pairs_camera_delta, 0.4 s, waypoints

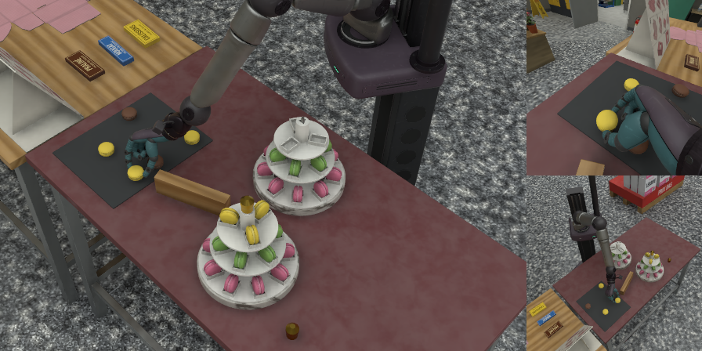R -325 -18 1881, -27 89 38, -85 -40 35, 22, tips 15 21 124, 15 71 125, 6 44 74, -10 40 65, -22 39 59. Base. Camera 1439, 1 -66 -75

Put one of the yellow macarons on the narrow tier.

position x=+17 y=-55 z=-67 rotation rx=+5.0 ry=-3.5 rz=-2.0 grip=-16 thumb thumb_x=+1 thumb_y=+14 thumb_z=-2 index index_x=+1 index_y=-13 index_z=-3 middle middle_x=+0 middle_y=+0 middle_z=-5 ring ring_x=+0 ring_y=+0 ring_z=-5 little little_x=+1 little_y=+1 little_z=-4 | base forward=+1 left=+0 turn_left=+0.0
